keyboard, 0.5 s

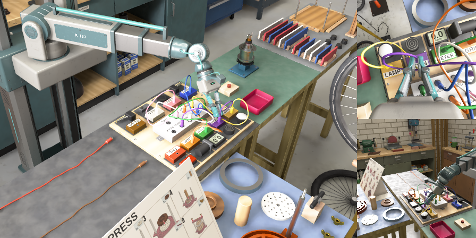R 185 891 1135, 35 80 -50, -83 2 -55, 5. Camera 960, 3 63 77, 100 -5 0

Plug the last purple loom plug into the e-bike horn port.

> a1 r5 z14
